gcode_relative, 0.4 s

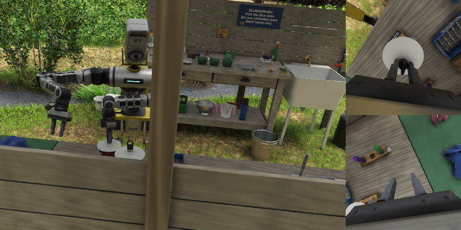R 451 -371 193, 38 -14 -91, -34 -94 0, 40. L 413 -110 154, 0 0 -100, 94 35 0, 25. Base. Camera 1856 70 1012, -89 9 -44, 7 99 8

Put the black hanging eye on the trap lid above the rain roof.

T2 G91 G1 X-0.8 Y-0.1 Z0.0 A0.0 B0.0 C0.0 S40.1
